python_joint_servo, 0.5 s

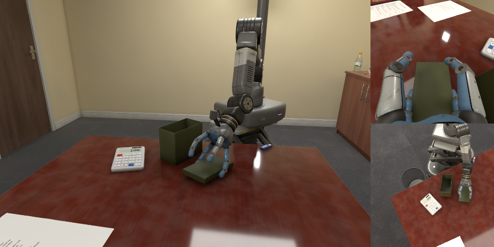R joints 54 47 106 39 -32 114, 283 -486 51, 17 -80 -57, -78 24 -57, 107, tips 0 -57 127, 41 0 128, 0 64 124, -64 0 124. Torso joints 126. Camera 789 -906 390, -78 54 -32, 58 82 -1
arm.servo_j([0.936, 0.822, 1.853, 0.688, -0.560, 1.988])
arm.gripper.move(0.107)
arm.move_thumb(0.000, -0.057, 0.127)
arm.move_index(0.041, 0.000, 0.128)
arm.move_middle(0.000, 0.064, 0.124)
arm.move_ring(-0.064, 0.000, 0.124)
torso.move(0.126)

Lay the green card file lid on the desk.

arm.servo_j([0.938, 0.822, 1.851, 0.685, -0.557, 1.989])
arm.gripper.move(0.093)
arm.move_middle(0.000, 0.042, 0.128)
arm.move_ring(-0.042, 0.000, 0.128)
